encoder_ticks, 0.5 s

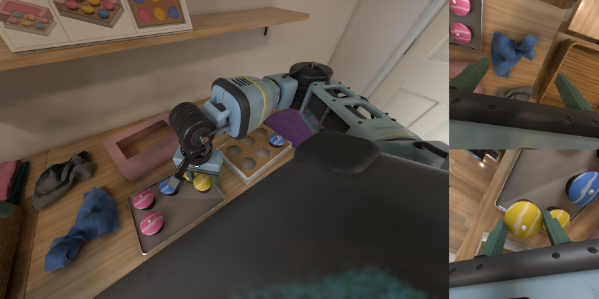R joints 107 37 -89 127 -94 90 -44, 360 -117 112, 1 1 -100, 71 70 1, 58. L joints 126 57 -87 114 106 -101 60, 422 270 256, 0 -1 -100, -1 100 -1, 110. Torso joints 458. Base. Head -35 50. Camera 145 -44 510, 53 -37 -77, -57 -82 0
3262,2464,1032,3495,981,3075,1547,58,3487,2693,1061,3348,3249,895,2730,110,458,0,0,2048,1650,2617

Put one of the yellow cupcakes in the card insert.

3279,2639,1043,3541,1009,3081,1401,54,3488,2694,1061,3349,3249,895,2730,110,458,0,0,2048,1650,2617
